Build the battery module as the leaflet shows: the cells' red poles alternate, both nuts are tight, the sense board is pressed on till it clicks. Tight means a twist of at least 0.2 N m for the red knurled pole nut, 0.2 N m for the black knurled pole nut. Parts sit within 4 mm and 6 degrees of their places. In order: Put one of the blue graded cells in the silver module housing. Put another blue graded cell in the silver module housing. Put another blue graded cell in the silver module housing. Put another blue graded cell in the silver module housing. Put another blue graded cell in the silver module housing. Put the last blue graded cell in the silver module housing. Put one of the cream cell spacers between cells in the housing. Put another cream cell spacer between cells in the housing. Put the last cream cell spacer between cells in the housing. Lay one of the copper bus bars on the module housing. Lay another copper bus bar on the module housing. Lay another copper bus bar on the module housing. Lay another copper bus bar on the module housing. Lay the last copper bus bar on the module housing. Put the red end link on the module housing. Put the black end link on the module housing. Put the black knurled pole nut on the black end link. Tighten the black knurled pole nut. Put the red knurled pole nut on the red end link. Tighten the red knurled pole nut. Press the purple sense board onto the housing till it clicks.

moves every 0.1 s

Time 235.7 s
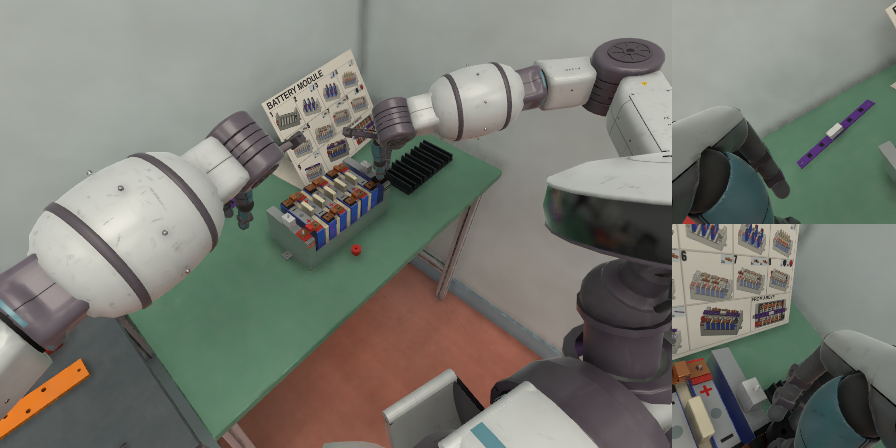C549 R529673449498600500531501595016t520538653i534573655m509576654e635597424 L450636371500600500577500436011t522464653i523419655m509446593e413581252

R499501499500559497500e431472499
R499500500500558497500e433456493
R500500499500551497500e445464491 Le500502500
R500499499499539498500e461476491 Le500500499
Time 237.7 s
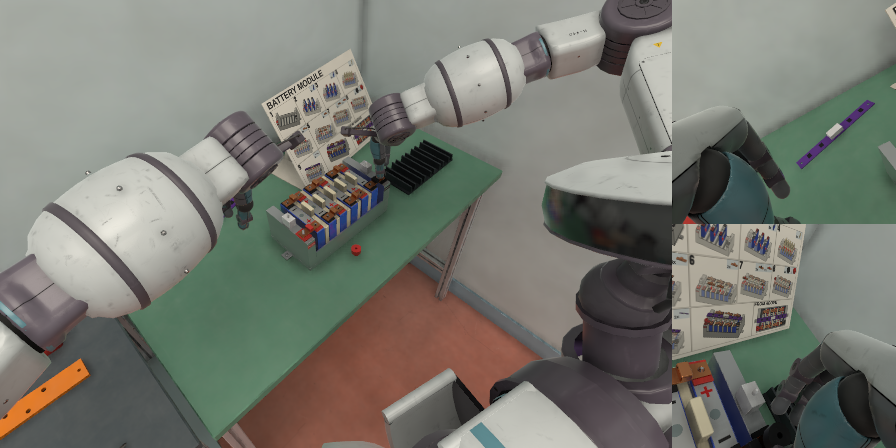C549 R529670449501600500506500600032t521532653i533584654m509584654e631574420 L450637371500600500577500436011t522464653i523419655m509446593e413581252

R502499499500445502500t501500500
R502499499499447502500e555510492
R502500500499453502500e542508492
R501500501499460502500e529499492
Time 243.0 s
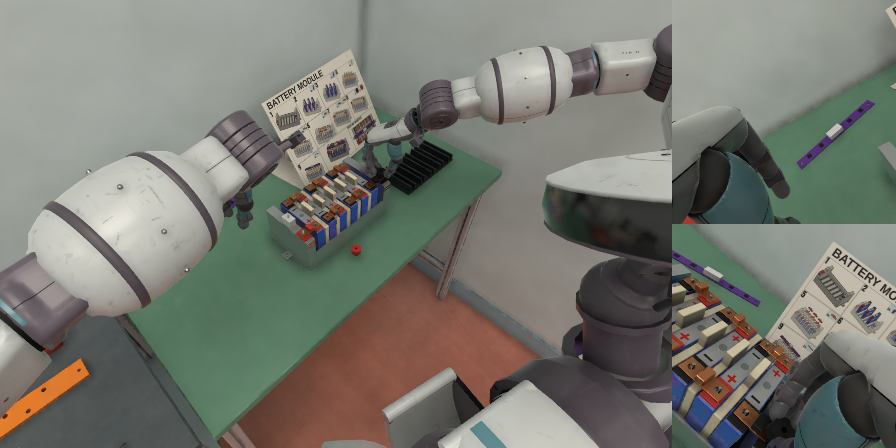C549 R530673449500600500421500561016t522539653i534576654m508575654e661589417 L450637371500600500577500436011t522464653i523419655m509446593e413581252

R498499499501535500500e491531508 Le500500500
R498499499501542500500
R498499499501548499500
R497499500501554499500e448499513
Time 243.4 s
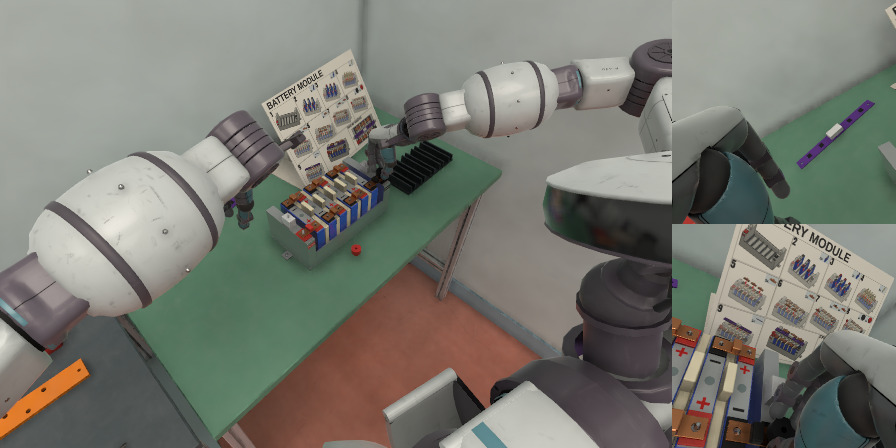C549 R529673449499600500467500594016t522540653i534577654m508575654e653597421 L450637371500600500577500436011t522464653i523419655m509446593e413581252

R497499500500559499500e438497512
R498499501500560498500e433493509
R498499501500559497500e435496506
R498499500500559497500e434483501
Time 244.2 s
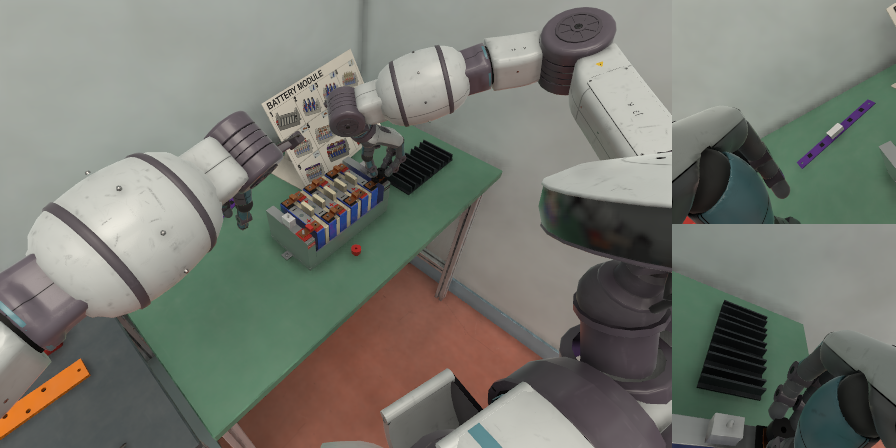C549 R529673449499600501594501533016t522540653i534576654m508575654e608583422 L450637371500600500577500436011t522464653i523419655m509446593e413581252

hold
hold
R501498500500500499500
hold
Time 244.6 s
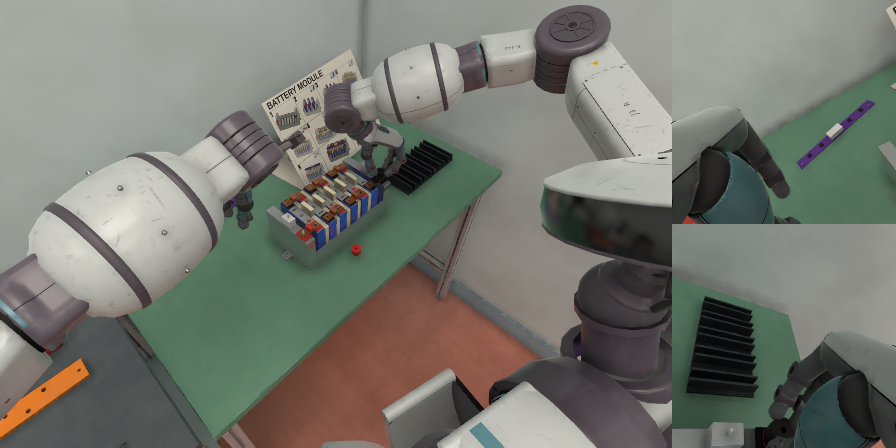C549 R529673449500600501596500527016t522539653i534576654m508575654e606583421 L450637371500600500577500436011t522464653i523419655m509446593e413581252

Rt501516495i498492497m500493497
Rt500505498i499497499m500498499
Rt500499500i500501500m500501500
R501497500
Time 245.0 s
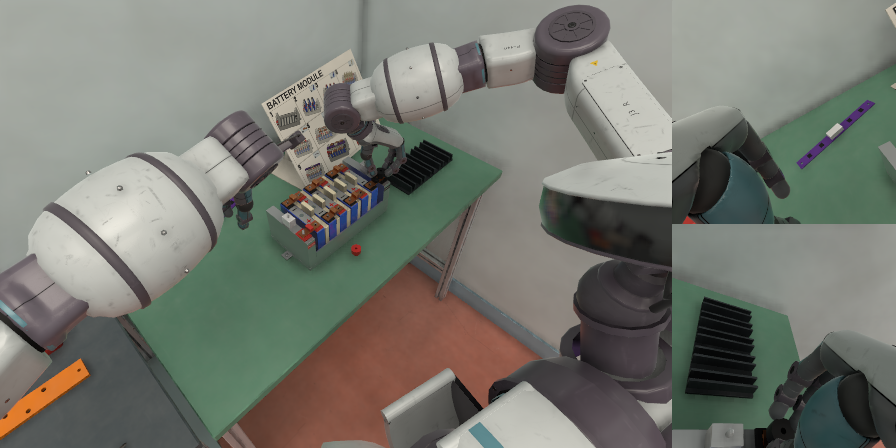C549 R529673449500600501596500527019t522537653i534577654m508576654e606583421 L450637371500600500577500436011t522464653i523419655m509446593e413581252

R500496500500498500500i500501500m500501500
R500496500500487500500t500501500i500501500m500501500e506492499
R500496500500473500500t500499500i500503500m500503500e513485498
R500495500500459500500t500495500i500505500m500506500e525482498
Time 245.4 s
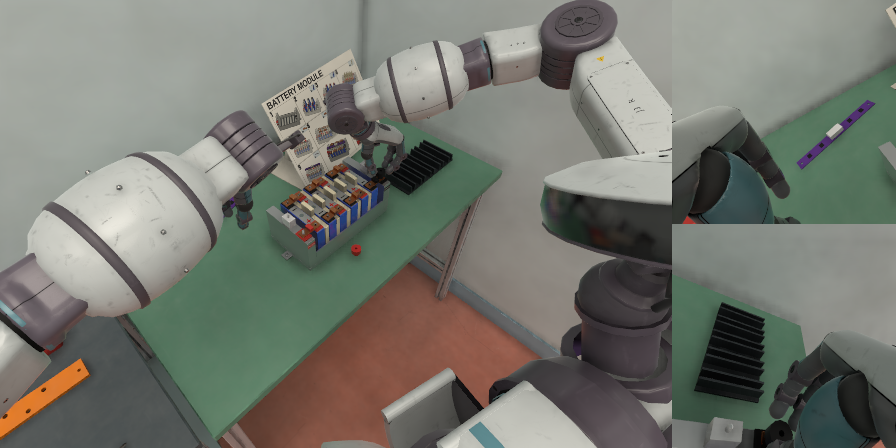C549 R529671449500600501590500544021t522537653i534579654m508578654e609580421 L450637371500600500577500436011t522464653i523419655m509446593e413581252

R500495499499450500500m500506500e536483498
R500496499499445501500t500497500m501504500e548486498
R501498499500444501500i499501500e555493498
R502500499500444502500e561499497
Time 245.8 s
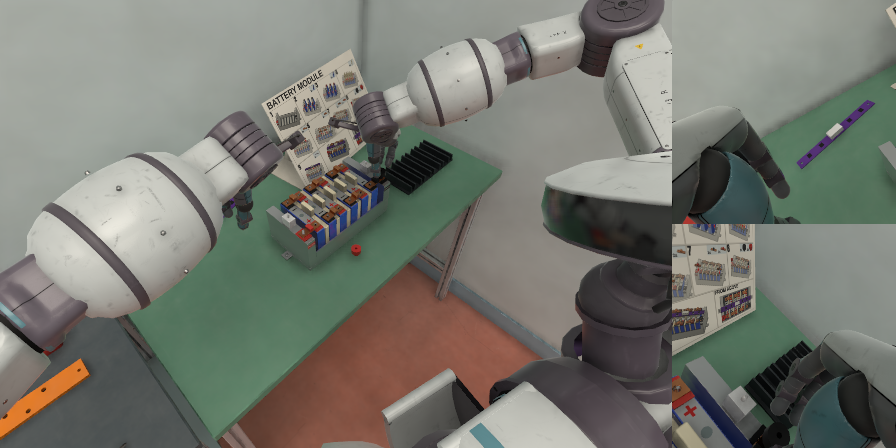C549 R529670449501600500536500593031t522532653i534583654m509584654e625574420 L450637371500600500577500436011t522464653i523419655m509446593e413581252

R502501499500444502500e563504495
R502500500500445502500e561507493
R501500499500447502500e554510492
R501499500499453502500e544505491
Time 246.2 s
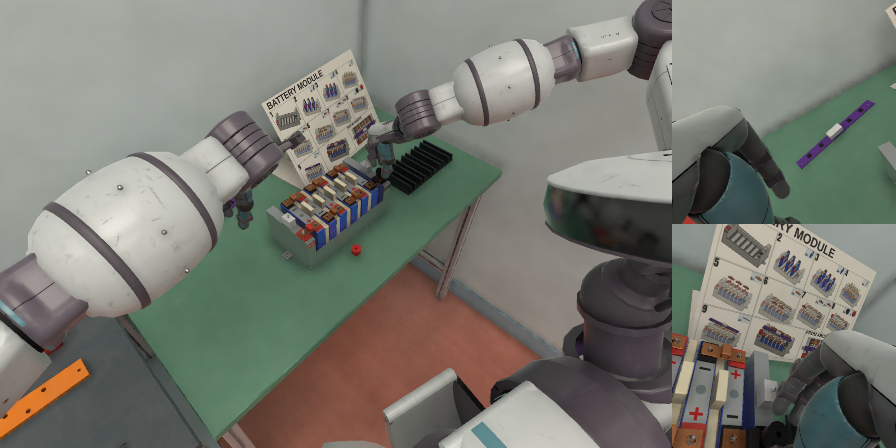C549 R529670449501600501460500591031t522532653i533583654m509584654e648576418 L450637371500600500577500436011t522464653i523419655m509446593e413581252

R501500500499460502500e529500492
R500499501499464502500e521496493
R501499501499468502500
R501501501499471501500
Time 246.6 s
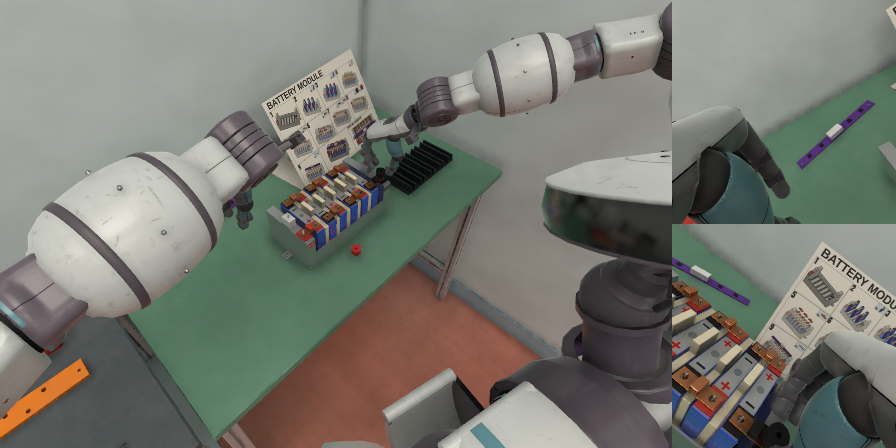C549 R529670449501600501418500558031t522532653i533583654m509584654e656575415 L450637371500600500577500436011t522464653i523419655m509446593e413581252

R501501502499473501500e511515501
R500500502499474501500e511528504
R500500501498473501500
R500501501498472501500
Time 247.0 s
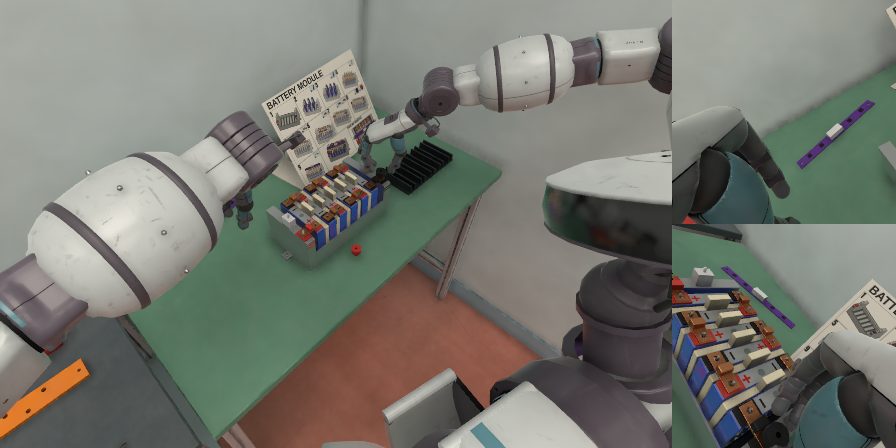C549 R529670449500600501403500523031t522532653i533583654m509584654e660584416 L450637371500600500577500436011t522464653i523419655m509446593e413581252

R500500501499472501500
R500501500499472500500e494525506
R500501500499468500500
R499501500499462500500e477525510
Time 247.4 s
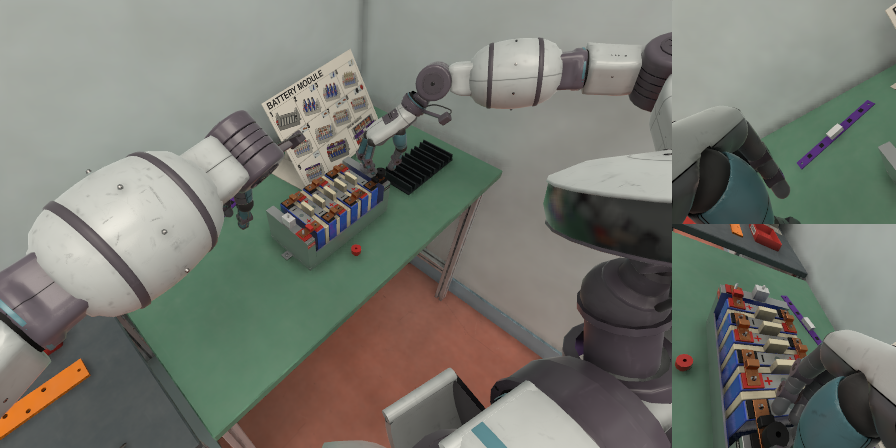C549 R530670449500600501402500481031t522532653i533583654m509584654e658595419 L450636371500600500577500436011t522464653i523419655m509446593e413580252

R500502501499457500500
R499500501499452499500e456516512
R498499501499447499500
R498500499499445499500e438506510
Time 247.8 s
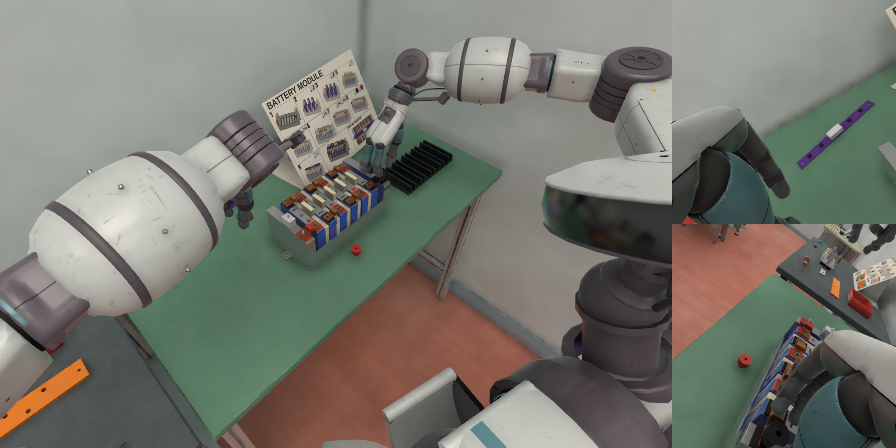C549 R530670450498600501436500423031t522532653i533583654m509584654e642602423 L450637371500600500577500436011t522464653i523419655m509446593e413581252

R498503499499444498500
R498503500500444498500e436502504
R499506499500445498500e442500501
R499504499500453498500e454497499
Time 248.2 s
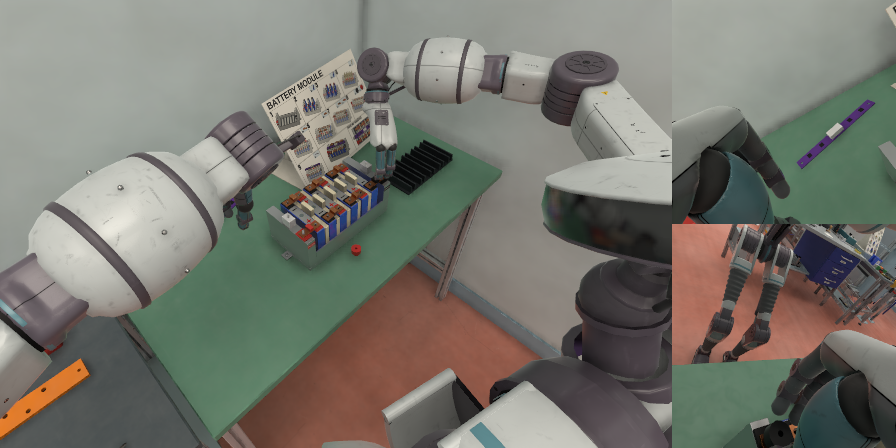C549 R529671450497600500510500400031t522532653i533583654m509584654e619604425 L450637371500600500577500436011t522464653i523419655m509446593e413581252

R499503499501463498500e468496498
R500502500501479497500
R500500500501492498500
R500500500
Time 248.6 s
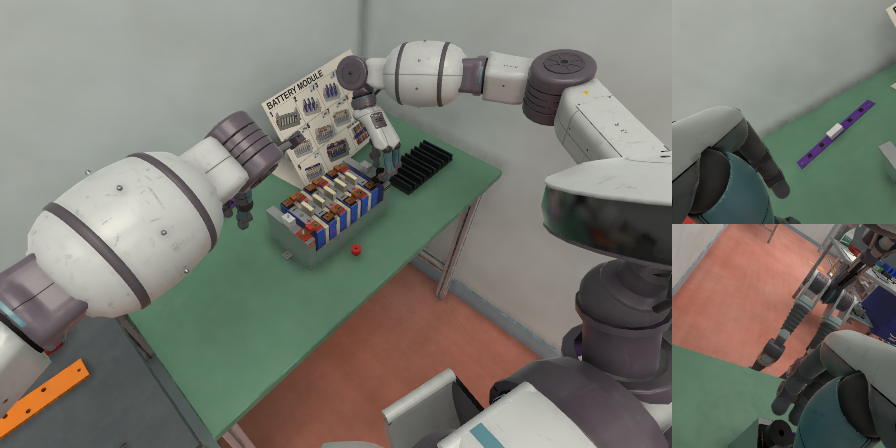C549 R529672449499600500543500410031t522532653i533583654m509584654e611603424 L450637371500600500577500436011t522464653i523419655m509446593e413581252

hold
hold
hold
R500501500t500504500i500498500m500498500
Rt500506500i500497500m500496500
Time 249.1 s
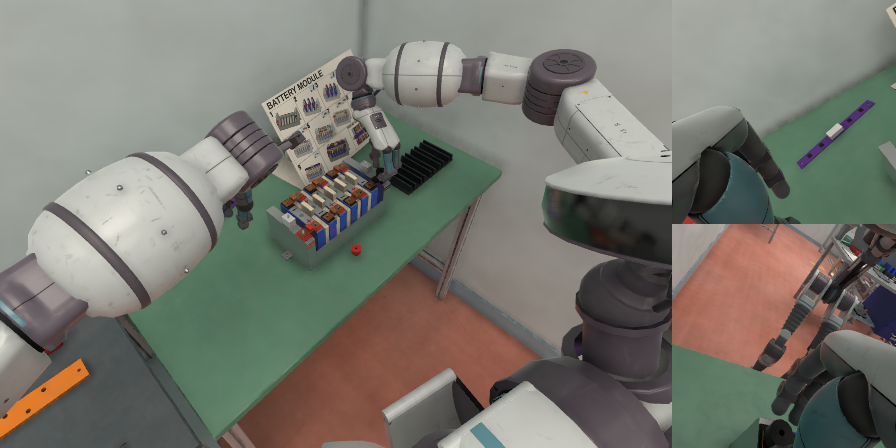C549 R529672449499600500543500410030t522533653i533583654m509583654e611603424 L450637371500600500577500436011t522464653i523419655m509446593e413581252

R500502500i500497500
R500502500500503500500t500504500i500496500m500496500
R500501500500515500500t500499500m500496501
R501501500500529500500i500496501m500496501e520503502
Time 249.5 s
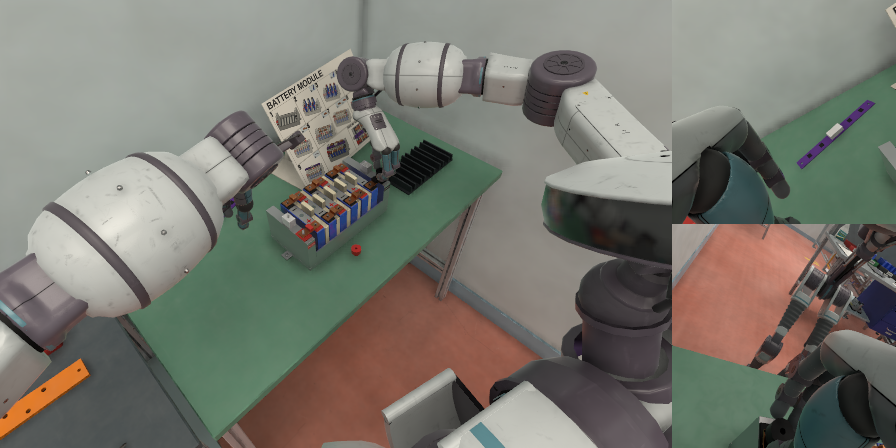C549 R529673449500600501535501406021t522537654i533578654m509578654e612604425 L450637371500600500577500436011t522464653i523419655m509446593e413581252

R502501500500544500500i500501500m500495500
R502500500500555500500t500506499i500499499m500498499e550503501
R502500501499561501500t501516496i499495498m499495497e562499498
R501499501500561502500t503524493i499491497m499491495
